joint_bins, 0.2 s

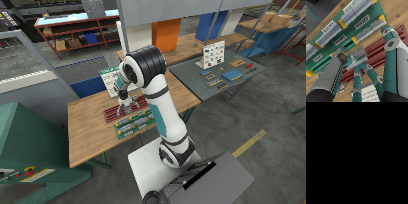R joints -12 27 113 0 39 12, 537 100 162, 1 0 -100, 100 -1 1, 5, tips 0 -10 145, 89 -29 145, 6 9 145, -6 9 146, -89 -29 145. Torso joints 806. Camera 9 151 877, 54 -30 -79, -49 -87 0

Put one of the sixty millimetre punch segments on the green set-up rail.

136 121 141 128 122 120 28 128 128 128 128 128 128 128 128 128 128 128 128 128 128 128 128
